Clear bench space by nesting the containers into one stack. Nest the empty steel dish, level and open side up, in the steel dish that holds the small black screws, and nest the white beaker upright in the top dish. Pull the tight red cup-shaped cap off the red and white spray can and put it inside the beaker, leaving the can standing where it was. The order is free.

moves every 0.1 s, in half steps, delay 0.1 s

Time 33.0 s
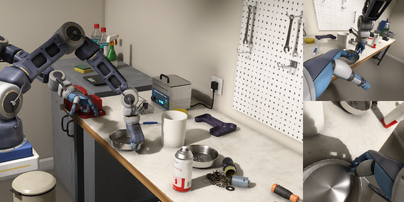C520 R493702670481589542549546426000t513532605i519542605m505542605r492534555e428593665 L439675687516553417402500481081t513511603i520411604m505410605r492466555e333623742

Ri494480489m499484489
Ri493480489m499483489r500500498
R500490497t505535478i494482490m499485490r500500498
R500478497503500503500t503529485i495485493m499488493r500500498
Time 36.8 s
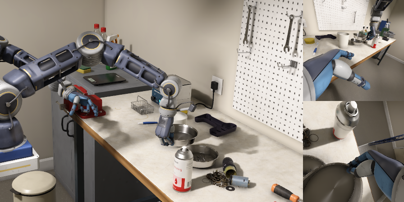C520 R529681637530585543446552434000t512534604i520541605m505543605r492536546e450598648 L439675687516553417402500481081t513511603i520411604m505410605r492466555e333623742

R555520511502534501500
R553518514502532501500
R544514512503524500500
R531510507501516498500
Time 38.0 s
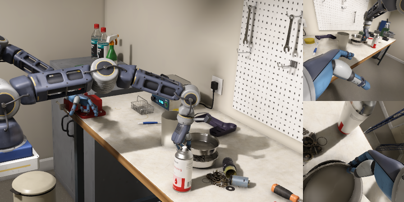C520 R544691641539586532427551454000t512534604i520541605m505543605r492536546e464618636 L439675687516553417402500481081t513511603i520411604m505410605r492466555e333623742

R497520497
R498516499
R498506499
R498500499
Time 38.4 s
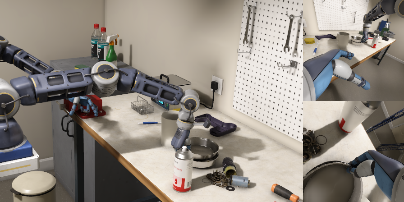C520 R544695641539586532427551454000t512534604i520541605m505543605r492536546e464621636 L439675687516553417402500481081t513511603i520411604m505410605r492466555e333623742

hold
hold
R500498497500500500500t506531482i495486493m499485491
R500500497t502512496i498495498m500495497
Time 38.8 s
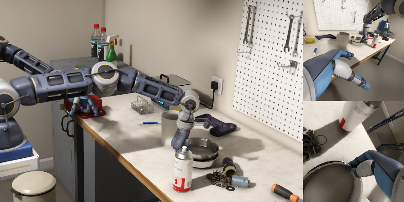C520 R544695641539586532427551454000t512534604i520541605m505543605r492536546e464622636 L439675687516553417402500481081t513511603i520411604m505410605r492466555e333623742

Rt500499500i500501500m500501500
Rt500497500i500503500m500503500
Rt500496499i500505500m500505500
R497496500t500485499i501519499m500518499r500499504
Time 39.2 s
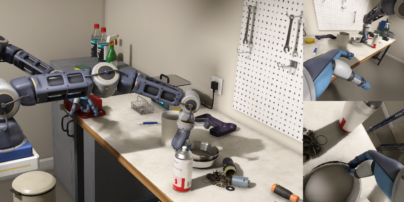C520 R544695641539586532427550454001t512530605i520543605m505545605r492536546e465622635 L439675687516553417402500481081t513511603i520411604m505410605r492466555e333623742

R497494500i500523499m500516500r500497505
R497492497t500491500i499523498m500515500r500498506
R495480496i499510500m500507501r500499505
R494460498i500499501m500501501r500500504
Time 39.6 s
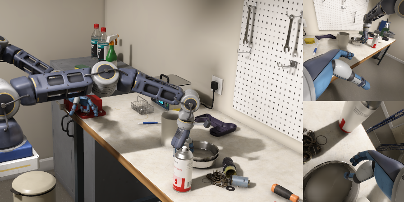C520 R544694641539586532427550454034t512517604i520566604m505562605r492534552e464621635 L439675687516553417402500481081t513511603i520411604m505410605r492466555e333623742

R491442505496492499500i500494502m500498501
R486434511491484498500m500497500
R487446523487476497500
R487466528483472499500i500499500e480498530
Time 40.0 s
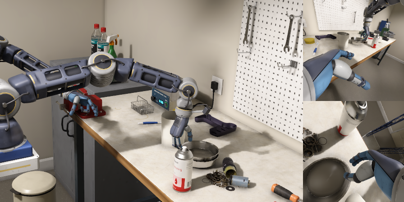C520 R542682643538587532432549446031t512518604i520561606m505561605r492534555e461614639 L439675687516553417402500481081t513511603i520411604m505410605r492466555e333623742

R487476536483468499500e484508533
R487478536483468499500
R486478533483468499500
R486478533483468499500
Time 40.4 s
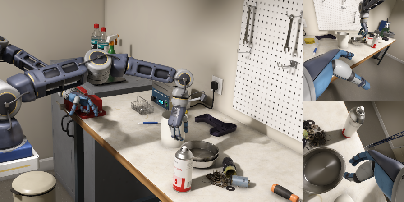C520 R539677650531591528447541425031t512518604i520561605m505561605r492534555e457613646 L439675687516553417402500481081t513511603i520411604m505410605r492466555e333623742

R488478534484468497500
R488480534484468497500
R488478534481470498500
R487478536481470498500
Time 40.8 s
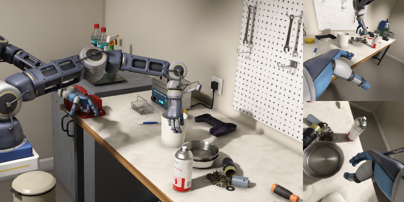C520 R536673658526594523468531410031t512518604i520561605m505561605r492534555e452612652 L439675687516553417402500481081t513511603i520411604m505410605r492466555e333623742

R485480534484468497500
R486480533484468497500
R486480533483468499500
R486482533483468499500
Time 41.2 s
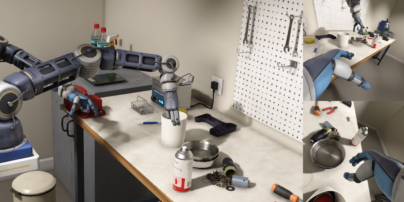C520 R534669665523596516491519402031t512518604i520561605m505561605r492534555e446612659 L439675687516553417402500481081t513511603i520411604m505410605r492466555e333623742

R488482534484470497500
R487484536484470497500
R485486534483468499500
R486488533483468499500
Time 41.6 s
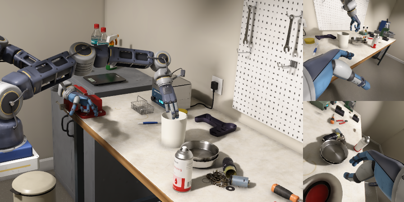C520 R531666673521597509515506401031t512518604i520561605m505561605r492534555e440612664 L439675687516553417402500481081t513511603i520411604m505410605r492466555e333623742

R486490533483468496500
R485492534483468496500
R485492534483470499500
R486494533483470499500
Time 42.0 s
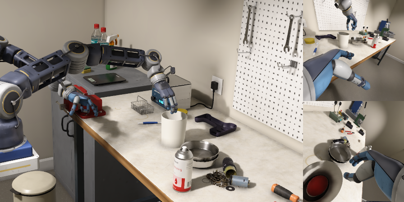C520 R528664681521598501539493408031t512518604i520561605m505561605r492534555e433612670 L439675687516553417402500481081t513511603i520411604m505410605r492466555e333623742

R488496534484468497500
R487498536484468497500
R485502534483468499500e468514520
R485504534483468499500
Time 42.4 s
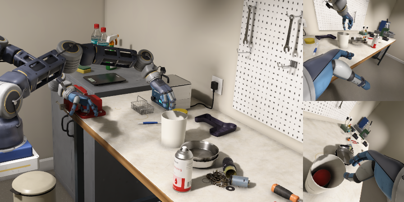C520 R526664688523597494559481421031t512518604i520561605m505561605r492534555e426612674 L439675687516553417402500481081t513511603i520411604m505410605r492466555e333623742

R486504533484468497500
R486506533484470497500
R485508531484470497500
R487508528486472499500 L500500497
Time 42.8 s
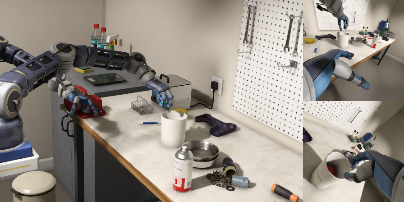C520 R523665696526596487575471441031t512518604i520561605m505561605r492534555e419615678 L439675687516553417402500481081t513511603i520411604m505410605r492466555e333623742

R491506521488480498500
R494504513493486499500
R496502505
hold
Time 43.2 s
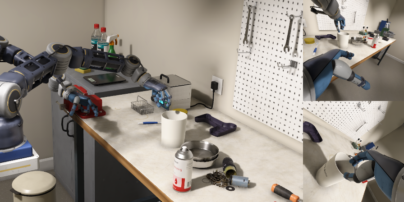C520 R521667700529594484583467455031t512518604i520561605m505561605r492534555e415616680 L439675687516553417402500481081t513511603i520411604m505410605r492466555e333623742

hold
hold
R500514497
R500530497
R500542497
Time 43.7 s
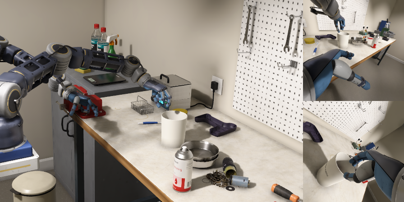C520 R521668701529594484583467454031t512518604i520561605m505561605r492534555e414617680 L439675687516553417402500481081t513511603i520411604m505410605r492466555e333623742

R500544497
R500542497
R500534497
R497518497
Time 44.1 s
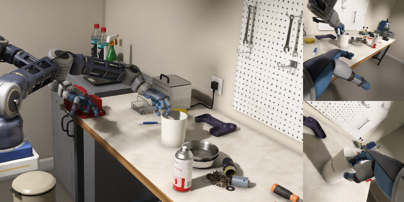C520 R522678700529594484583467454031t512518604i520561605m505561605r492534555e415623680 L439675687516553417402500481081t513511603i520411604m505410605r492466555e333623742

R497504497
hold
hold
R500498497t500504501i500495500m500495500
R500500497
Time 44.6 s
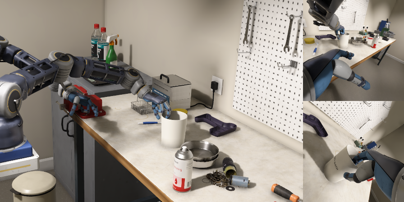C520 R521681700529594484583467454030t512518604i520560605m505561605r492534555e415624680 L439675687516553417402500481081t513511603i520411604m505410605r492466555e333623742

Rt500504500i500494500m500495500
R498498499t500506500i500494500m500495500
Ri500494500m500495500
Rt500505500i500494500m500495500
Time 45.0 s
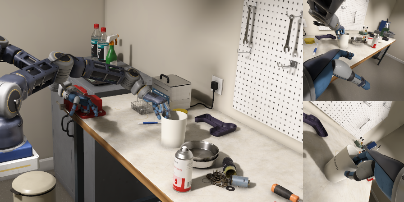C520 R521681700529594484583467454018t512523605i520553606m505554605r492534555e416625680 L439675687516553417402500481081t513511603i520411604m505410605r492466555e333623742

Rt500505500i500494500m500495500
Rt500505500i500494500m500495500
Rt500505500i500494500m500495500
Rt500506500i500495500m500495500
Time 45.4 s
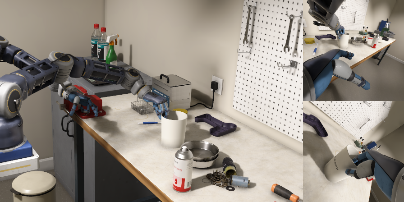C520 R521681700529594484583467454006t512529605i520546606m505548605r492534555e416625680 L439675687516553417402500481081t513511603i520411604m505410605r492466555e333623742

Rt500506500i500496499m500495500
Rt501504498i499495498m500498499
Rt502513495i498493497m500496497r500500499
Rt504521491i498493497m499492495r500500497
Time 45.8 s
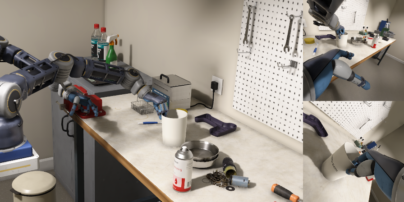C520 R521681700529594484583467454000t511530605i520541605m505545606r492534555e416625680 L439675687516553417402500481081t513511603i520411604m505410605r492466555e333623742

Rt504524489i498493497m499490494
Rt505524489m499489494
Ri498493497r500500498
R498494499t505523491r500500498
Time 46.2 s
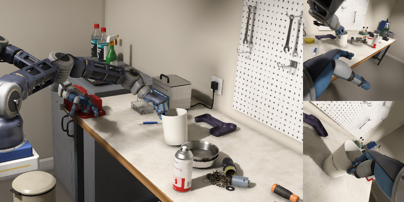C520 R521681700529594484583467454000t511532604i519540605m506544605r492534552e416625680 L439675687516553417402500481081t513511603i520411604m505410605r492466555e333623742

R498484499
R500468497t506523490r500500498
R500450497
R497438497
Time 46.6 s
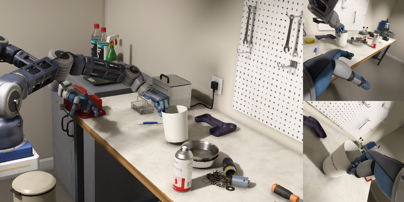C520 R522676700529594484583467454000t511532605i520540605m506544605r492534550e415623680 L439675687516553417402500481081t513511603i520411604m505410605r492466555e333623742

R497434497r500501498
R500438497
R500450497
R500462497
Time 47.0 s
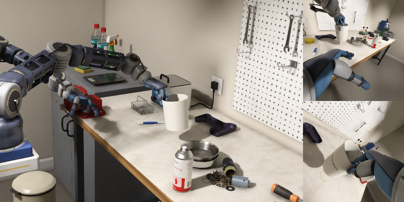C520 R521663700529594484583467454000t511532605i520540605m506544605r492535548e414614679 L439675687516553417402500481081t513511603i520411604m505410605r492466555e333623742

R498480499t506523490i498494498r500501499
R498492499
hold
hold
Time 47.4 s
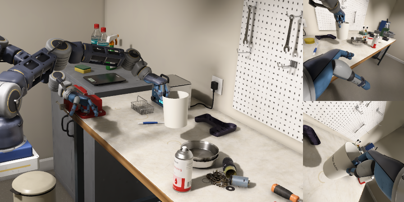C520 R521660701529594484583467454000t512533605i520542605m506544605r492536547e414612679 L439675687516553417402500481081t513511603i520411604m505410605r492466555e333623742

Ri497490496m498489494
hold
R498498496
hold
